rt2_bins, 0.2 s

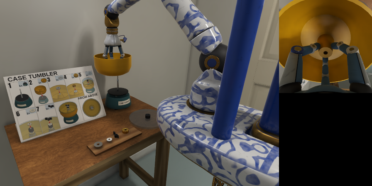R 602 53 298, 0 -1 -100, -93 38 0, 35, tips 0 -24 145, 22 13 145, -24 13 146. Base. Camera -223 613 510, 68 -63 -36, -67 -74 3

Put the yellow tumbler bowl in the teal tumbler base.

0 149 99 130 129 129 121 219 128 128 128 128 128 128 128 128 128 128 128 128
